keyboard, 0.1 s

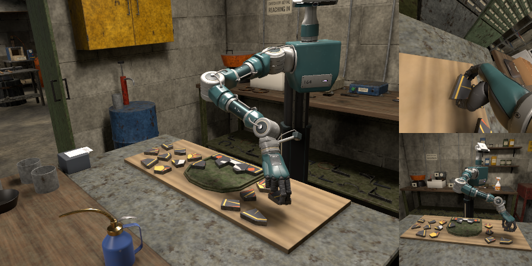R 230 551 946, -1 100 0, 11 0 -99, 56, tips 15 12 125, 23 83 126, 6 81 125, -10 42 56, -22 42 51. Base. Camera 636, -2 32 95, 100 6 0

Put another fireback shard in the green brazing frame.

> a6 w7 e4 x15
